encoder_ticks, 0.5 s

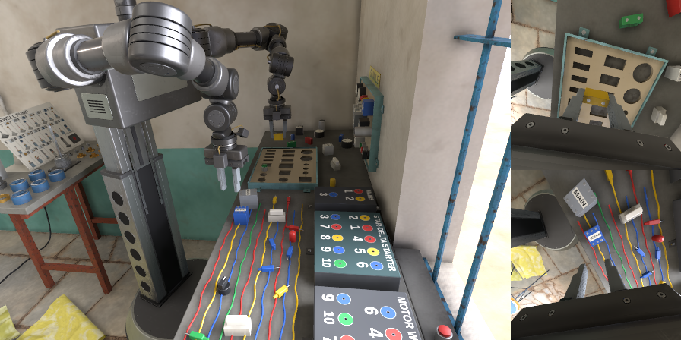R joints 98 7 -118 118 -63 -5 -81, 401 -80 143, 0 0 -100, 99 14 0, 32. L joints 92 71 -119 134 -70 -18 80, 315 412 120, 0 0 -100, 94 34 0, 41. Torso joints 814. Base. Camera 872 -696 555, -48 77 -43, 87 49 -8
3165,2131,706,3387,1337,1995,1127,32,3093,2854,699,3569,1256,1847,2954,41,814,0,0,2048

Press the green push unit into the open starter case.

3165,2132,706,3386,1337,1995,1125,32,2938,2895,661,3542,1401,1713,2833,30,814,0,0,2048
